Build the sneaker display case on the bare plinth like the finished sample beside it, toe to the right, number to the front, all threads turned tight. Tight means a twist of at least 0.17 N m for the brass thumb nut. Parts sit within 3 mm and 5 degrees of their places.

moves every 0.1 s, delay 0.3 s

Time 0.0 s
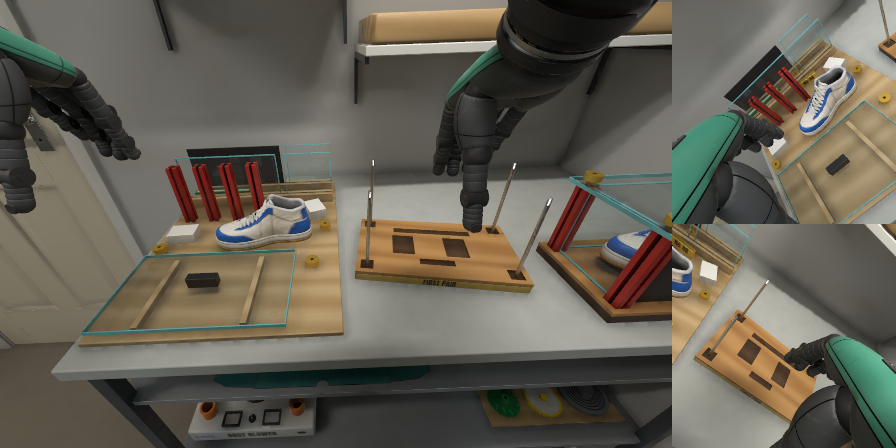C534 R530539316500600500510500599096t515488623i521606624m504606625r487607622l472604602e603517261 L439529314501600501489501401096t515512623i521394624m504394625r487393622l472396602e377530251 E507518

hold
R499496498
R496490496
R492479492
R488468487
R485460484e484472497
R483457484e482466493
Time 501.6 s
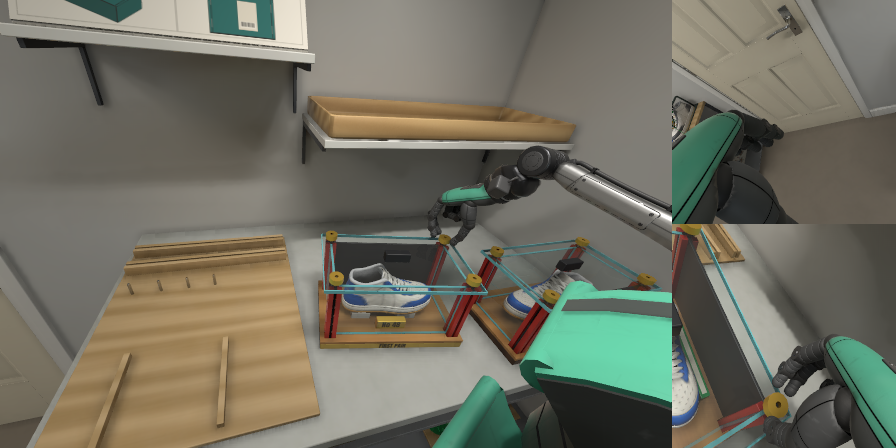C531 R567585378500600500435500576027t515528624i524569625m506569625r490540566l479539559e614547283 L358522230500600501566501425096t515512623i521394624m504394625r487393622l472396602e393540163 E458526

Ri500499500
hold
Rt500503500i500497500m500498500
Rt500506500i500491500m500492501
R500500500500501500500i500494500m500490501
Rt500505500i500494500m500495500
R500500500499501500500t500506499i500496499r500500499
R500500499499502501500t501517495i499491497m500493496r500500497l500500498
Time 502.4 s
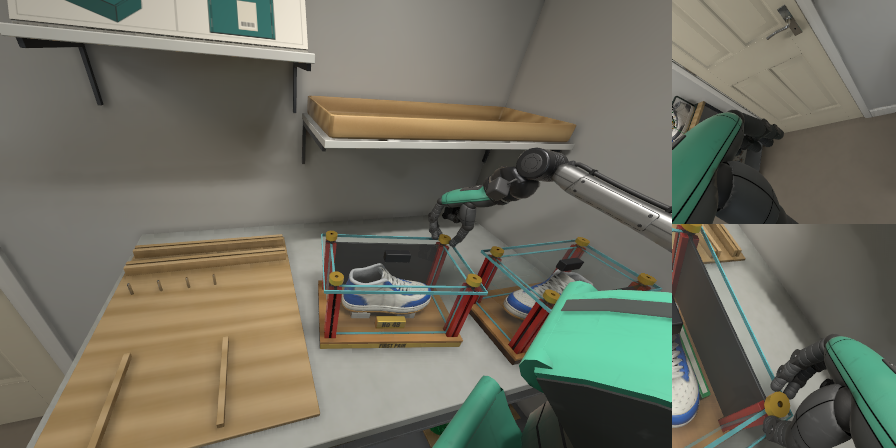C531 R567585378500600500435500576021t515528625i524564626m506564626r490540566l479539559e614547283 L358522230500600501566501425096t515512623i521394624m504394625r487393622l472396602e393540163 E458526

R500500499500503501500t502523492i498489496m499489495l500500497
R500500500501507500500t502521492r500500497
R500499500500512500500t503522492i498488496m499488495r500500497l501500497
R500499500500517500500r500500497e501498496
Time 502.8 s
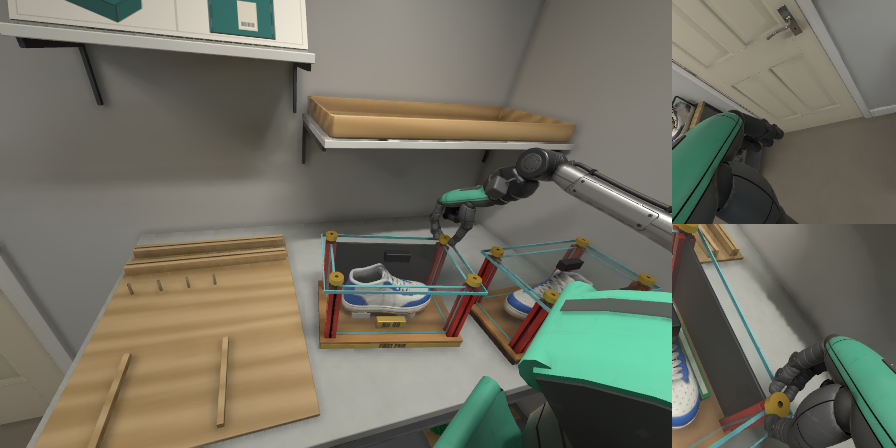C531 R567586377500600499437501578017t515530625i524561626m506562626r490540565l479539558e614547283 L358522230500600501566501425096t515512623i521394624m504394625r487393622l472396602e393540163 E458526

R500499501500519500500t504524491i497487495m500487494r500500497l501501498
R500499501500518500500t506527490i497486495m500486494r500500497l500500498
R501499501500516500500t508528489l500500498
R501499501500516500500r500501497l500500498
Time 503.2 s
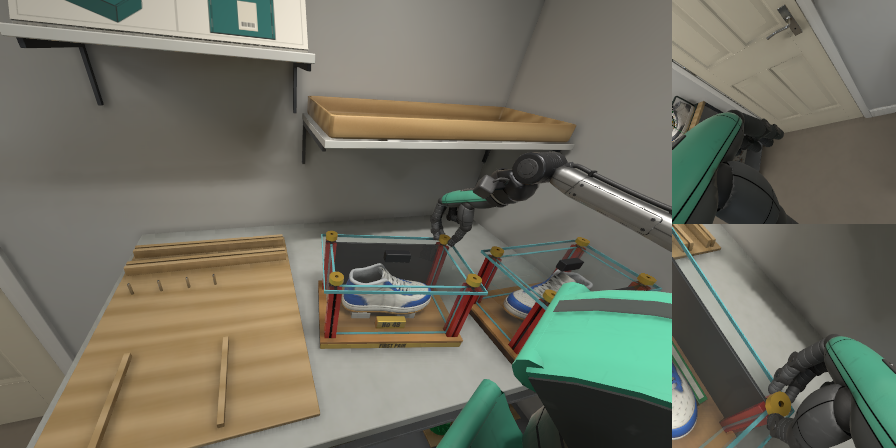C531 R567586377500600499452500588015t512531624i525560625m505561625r490540561l479539555e615546281 L358522230500600501566501425096t515512623i521394624m504394625r487393622l472396602e393540163 E458526

R501499501500516500500t510526490i496488496l500501498
R501499501500515500500t512525491i496489496m499487494
R501499500500514499500t513524491i496489496r500501499l500501499
R501500500500511499500t513523492i497489496m499489495l500501499
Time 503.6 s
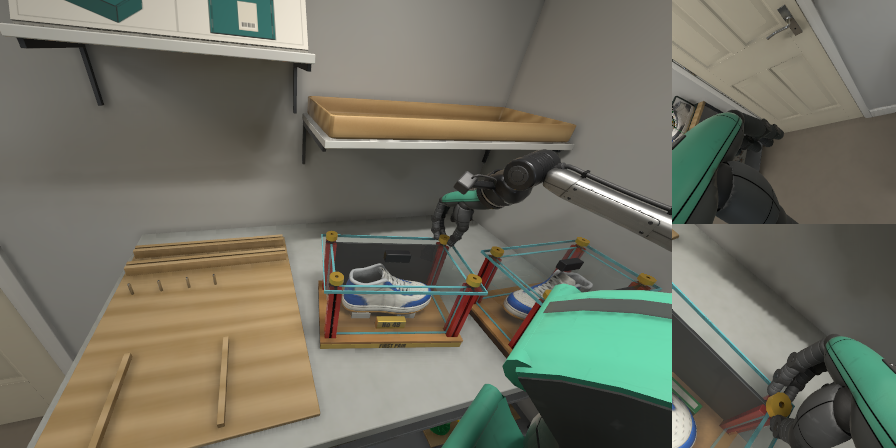C531 R567586378499600499472501596014t509531624i525559625m506562626r490540558l479539553e615544281 L358522230500600501566501425096t515512623i521394624m504394625r487393622l472396602e393540163 E458526

R500500500500508500500t514522492r499501499
R500499500500506500500t514521493i498489496m500490496r499501499l500501499
R499499500500506500500m500492497
R499499500500505500500t514520493i497488496r500502499
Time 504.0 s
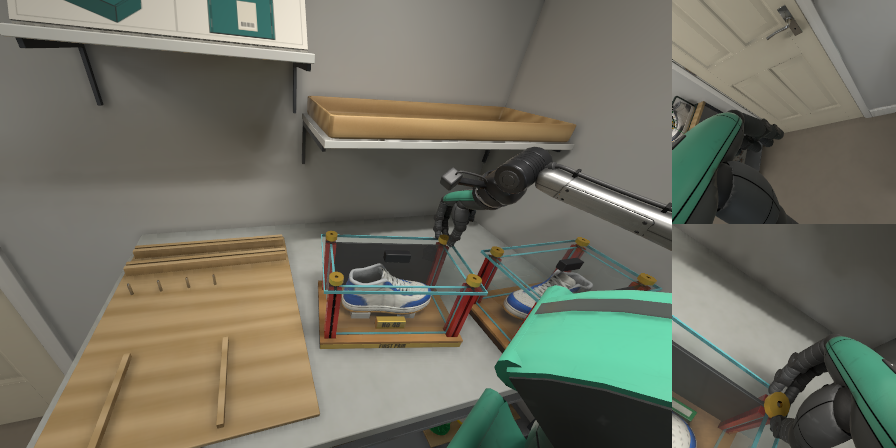C531 R568586378500600500489500599014t510531624i524560626m506560625r490541557l478541551e615543281 L358522230500600501566501425096t515512623i521394624m504394625r487393622l472396602e393540163 E458526

R498499499500506500500m500494497
R498499500500509500500e499502504
R498500500500512500500t514519494
R498499500500511500500m500495498
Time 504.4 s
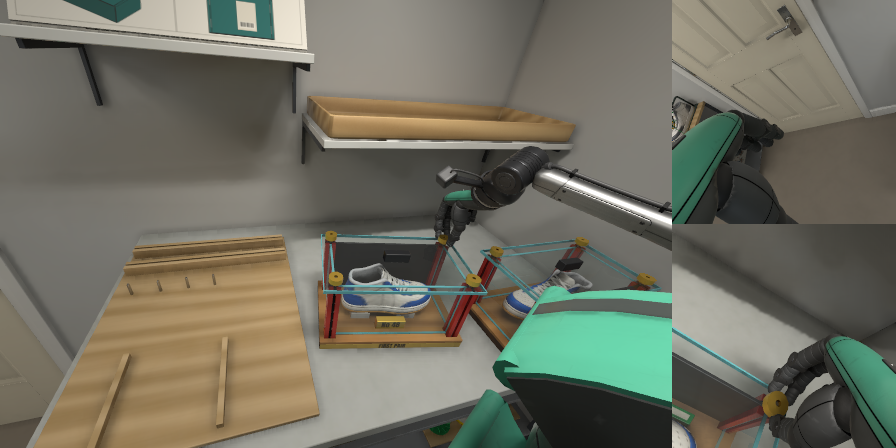C531 R568586378500600500496500600014t511531624i525561626m505559625r490543556l478542551e615542281 L358522230500600501566501425096t515512623i521394624m504394625r487393622l472396602e393540163 E458526

R498499500500508500500
R498499500500506500500
R498499500499505500500
R498500500499505500500
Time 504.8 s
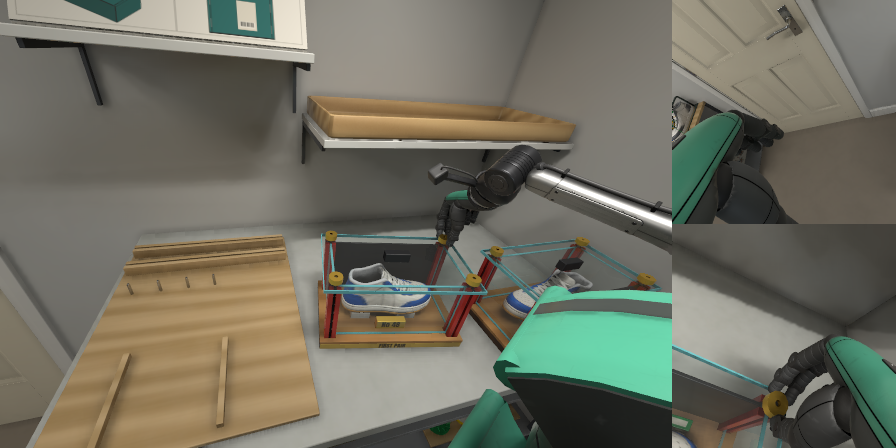C531 R568586378500600500510500599014t510531624i525561626m506559624r490543556l478542550e614543282 L358522230500600501566501425096t515512623i521394624m504394625r487393622l472396602e393540163 E458526

R498500500500506500500
R498499500500506500500
R496499500500505500500t514518494i497486495m500498499
R495499500500504500500
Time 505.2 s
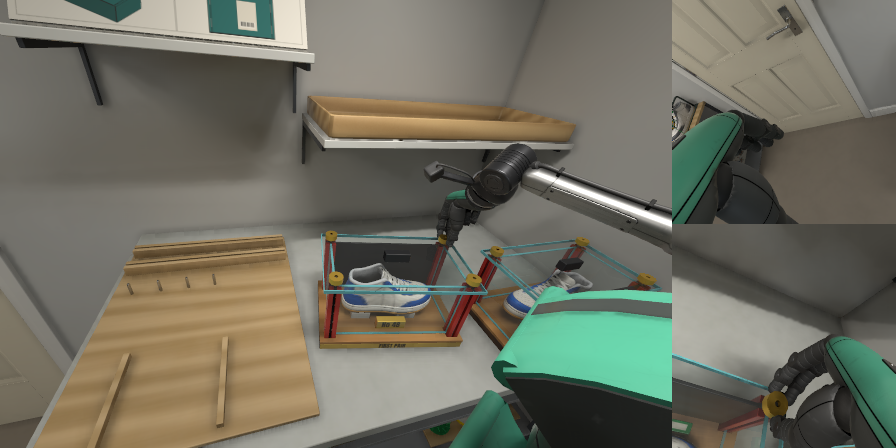C531 R568586378500600500517500599013t510531624i524562626m506558624r490543556l478542550e614542284 L358522230500600501566501425096t515512623i521394624m504394625r487393622l472396602e393540163 E458526

R495499500500505500500m500499500
R495499500499505500500m500499500
R495499500500505500500
R496500500500508500500
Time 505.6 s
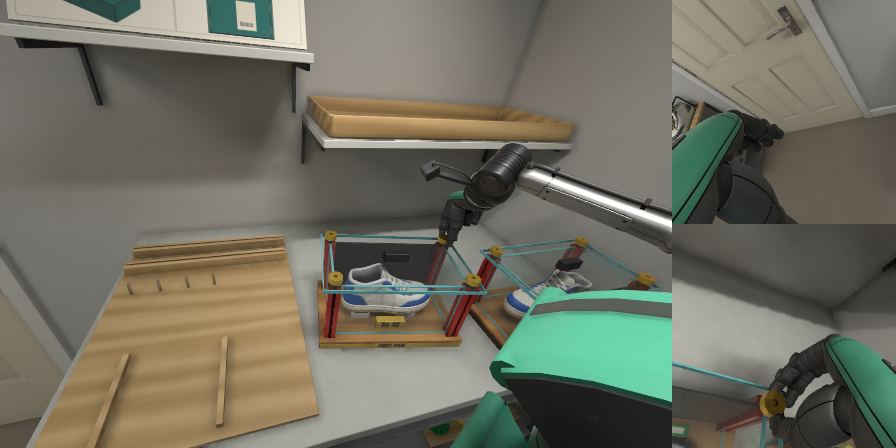C531 R568586378500600500524500597012t511532624i524562626m506556624r490543556l478542550e614542284 L358522230499600501566501425096t515512623i521394624m504394625r487393622l472396602e393540163 E458526

R495500501500512500500
R495499501499515500500
R495499501500515500500
R496500501500515500500
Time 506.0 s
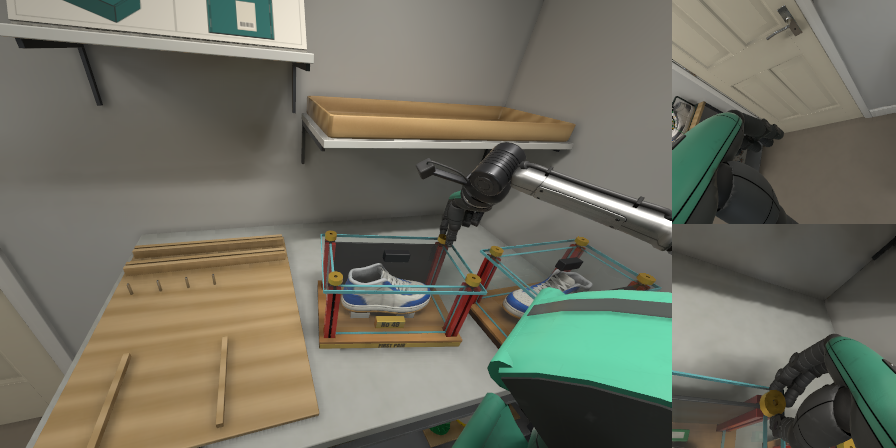C531 R568586378500600500533500594012t510532624i524562626m506557624r490543556l478542550e613542286 L358522230499600501566501425096t515512623i521394624m504394625r487393622l472396602e393540163 E458526

R497500501500514500500
hold
R498500501500504500500
Rt513520493m500496498
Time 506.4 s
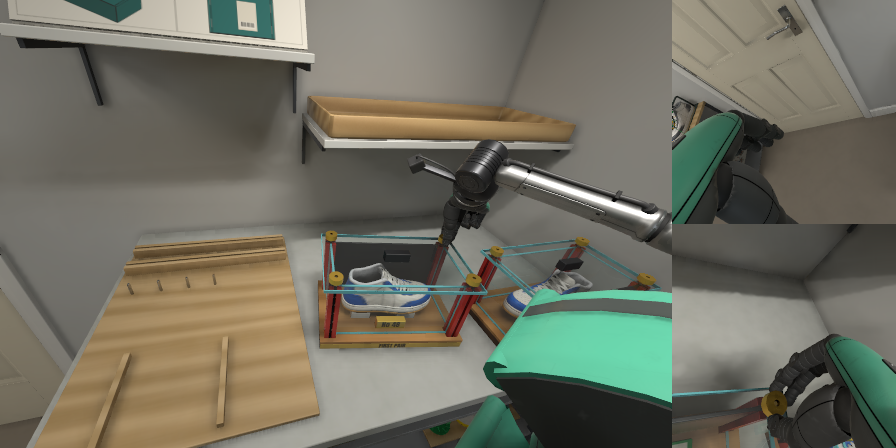C531 R568586377500600500552499585014t512531624i524562626m506558625r490543556l478542550e612541290 L358522230500600501566501425096t515512623i521394624m504394625r487393622l472396602e393540163 E458526

hold
hold
R500500500
hold
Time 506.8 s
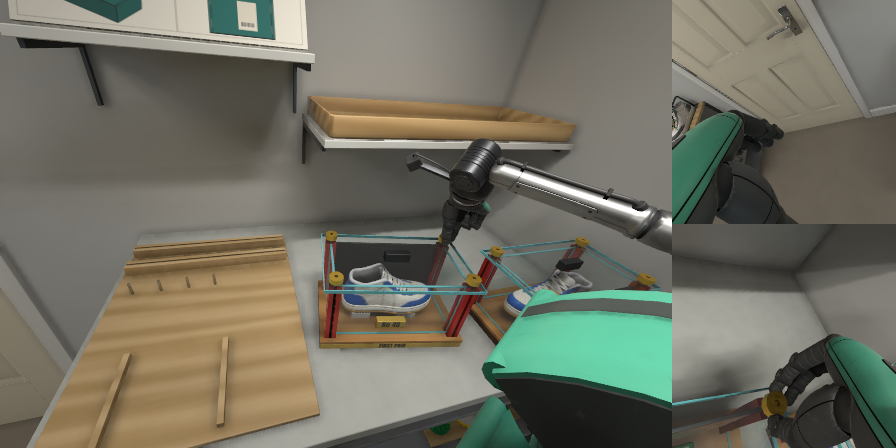C531 R568586377500600501557499582014t512531624i524562626m506558625r490543556l478542550e611541292 L358522230500600501566501425096t515512623i521394624m504394625r487393622l472396602e393540163 E458526

hold
R499500501
R500500500
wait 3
R500500500500500500500m500498499
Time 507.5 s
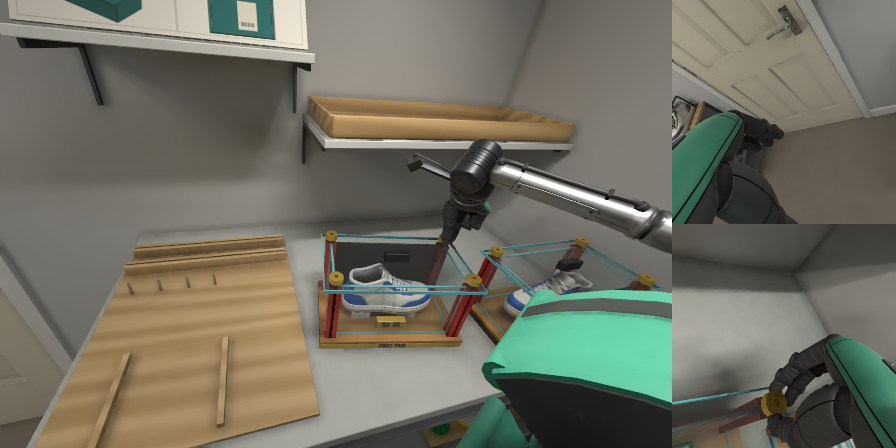C531 R568586377500600501557499582014t513532624i524562626m506558624r490543556l478542550e611541292 L358522230500600501566501425096t515512623i521394624m504394625r487393622l472396602e393540163 E458526

hold
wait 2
R498499502500499500500t510516495i498488496m500499500
R497499502499496500500t504506499i499495499
R497498502499490500500t500499500i500501500m500501500
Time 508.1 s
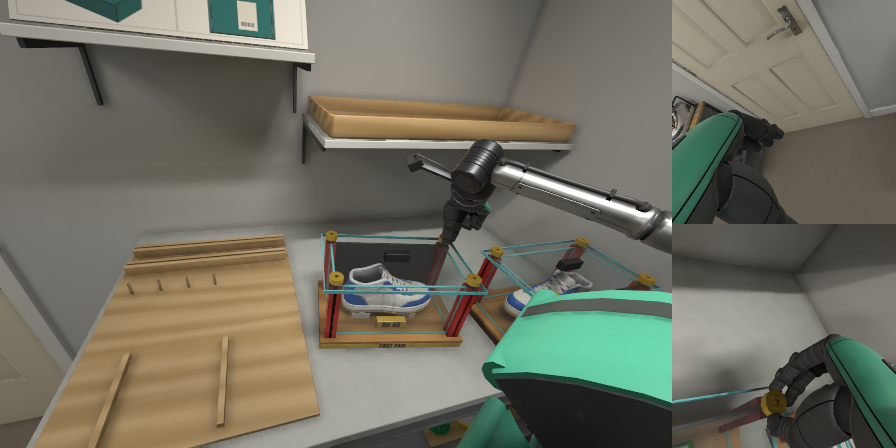C531 R568586377500600501556499583014t513532624i524562626m506558624r490543556l478542550e611541291 L358522230500600501566501425096t515512623i521394624m504394625r487393622l472396602e393540163 E458526

R497498502500482500500t500499500i500501500
R497498501500469501500t501498500i500502500m500502500
R497498500500458501500t501499500i500503500m500502500e508502475
R499499500500453500500t501496500i499506500m500505500r500499501l500500501
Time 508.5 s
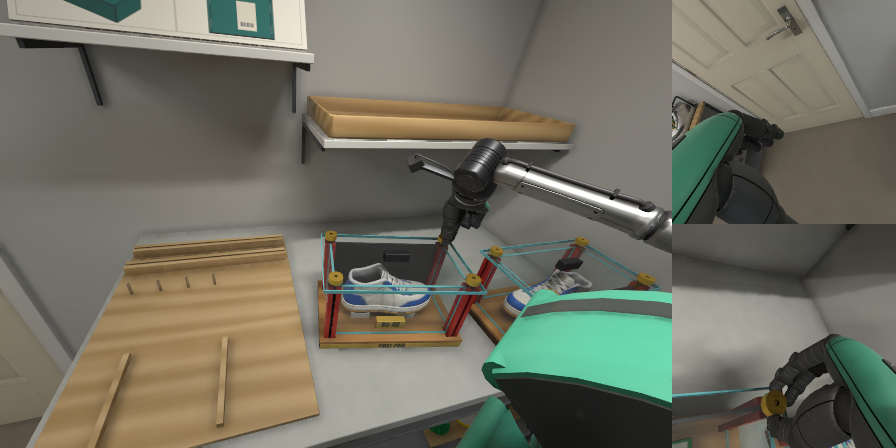C531 R568585377500600500548500587016t512530624i524563626m506558624r490543556l478542550e611541291 L358522230500600501566501425096t515512623i521394624m504394625r487393622l472396602e393540163 E458526

R499500500501451500500t501495499i499505499m500507499r500498504l500499503e505507483
R500501500500451500500t502496500i500503499m501508500l501497504
R501501500500454500500t502499500i500500499m501505500r500498506l500499504e500513501
R501501500500470500500m501501501r500500504l500499503
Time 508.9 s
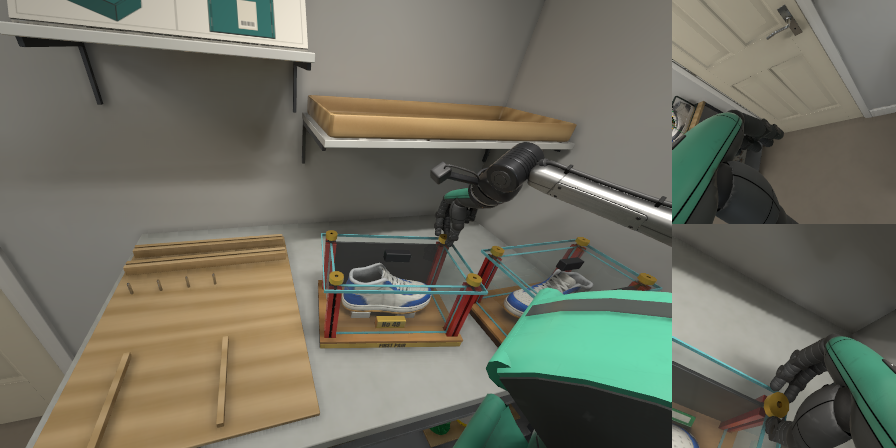C531 R567585378500600499494501600024t513527624i524568626m505564625r490543556l478542551e614541282 L358522230500600501566501425096t515512623i521394624m504394625r487393622l472396602e393540163 E458526

R500500500501487501500r500500503l500500502
Rt500501500r500500502l501500502
R500500499r500500502
Rr500500502l500500502
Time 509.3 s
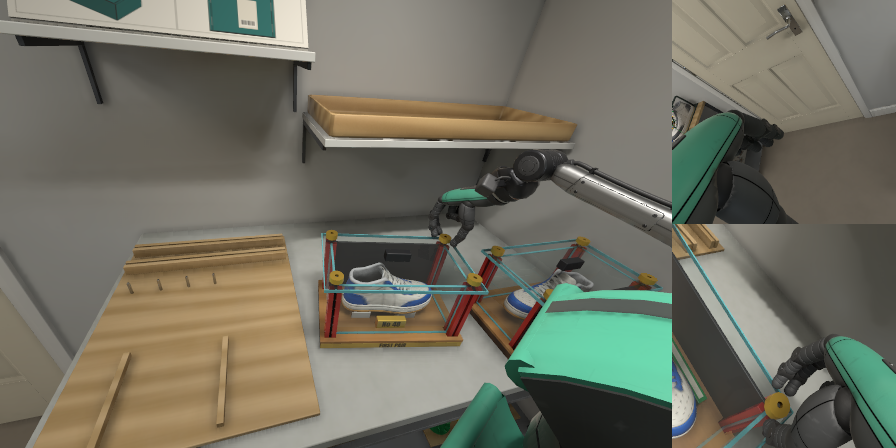C531 R567585377500600499445501584030t515525624i524569625m507569625r490541562l478540556e615545281 L358522230500600501566501425096t515512623i521394624m504394625r487393622l472396602e393540163 E458526

Rr500500502l500500502
Rt500502500i500498500m500497500r500499502l500499502
Rt500508500i500492500m500491500
R500500500499501499500t500502500i500498500m500498499
Rt501512497i499494499m499494498r500500498l501500499
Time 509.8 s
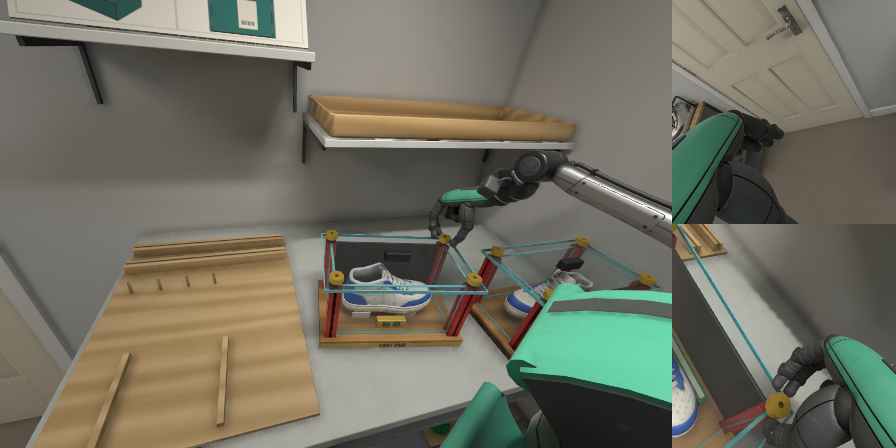C531 R567585377500600500445500583029t515525624i524569625m507569625r490541565l478540558e615545281 L358522230500600501566501425096t515512623i521394624m504394625r487393622l472396602e393540163 E458526

Rt502523492i498491497m499490495r500500497l501500497
R500499500500502500500t503530488i498486495m499486494
R500499500500503500500r500500497l501501497
R500499501500508500500t504529488i498485495m500486494r500500497l501501497
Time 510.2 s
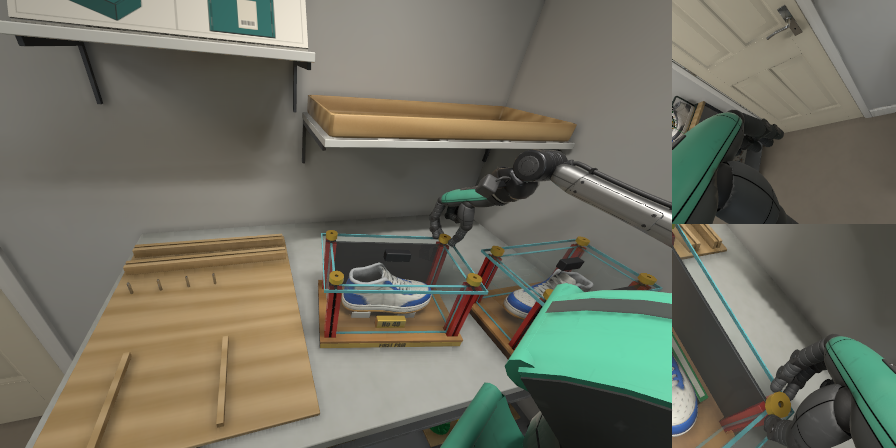C531 R567585377501600499446501584020t515529624i524564625m506564625r490540566l478539559e615545282 L358522230500600501566501425096t515512623i521394624m504394625r487393622l472396602e393540163 E458526

R500499501501512500500t504526490i498487496m500488495
R500499501501517500500t504529487i498486495m499486494r500500497l500500498
R500499501500519500500t505530487l500500498
R500499501500518500500t507530487r500501497l500500498
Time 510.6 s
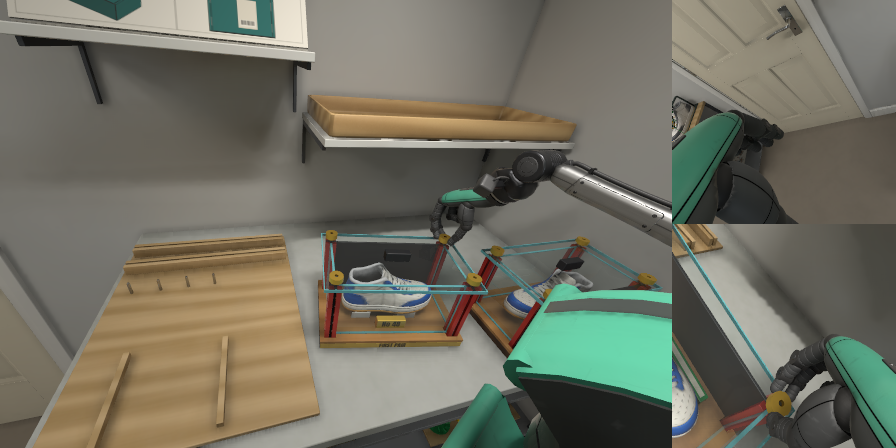C531 R567585377500600499450501586016t514532624i524562625m506562624r490540562l479540555e615544281 L358522230500600501566501425096t515512623i521394624m504394625r487393622l472396602e393540163 E458526

R500499501500516500500m500487494l500501498
R500499501500516500500
R501499501500515500500t510530487r499501498
R501499501500512500500
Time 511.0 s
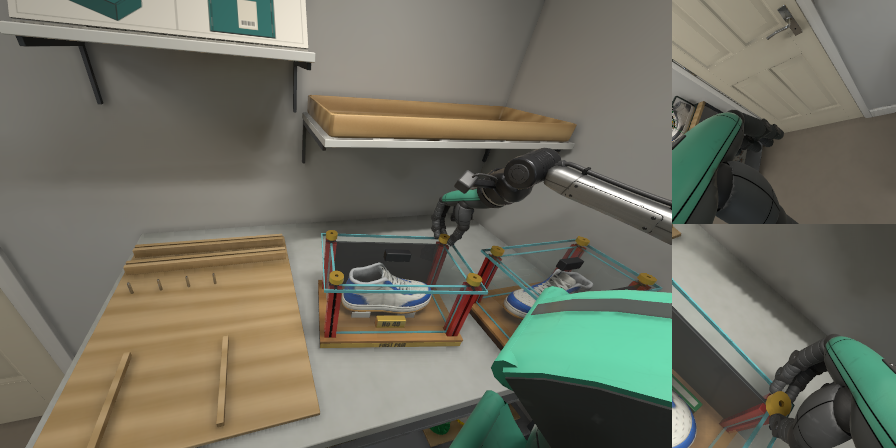C531 R567585377500600499471501596015t511532623i524561624m505562624r490540559l479540553e615542280 L358522230500600501566501425096t515512623i521394624m504394625r487393622l472396602e393540163 E458526

R501499501500508500500t513530488m499486494l500501499
R501499501500506500500
R501499501500506500500t515530487r500502499
R501499501500506499500e500504503
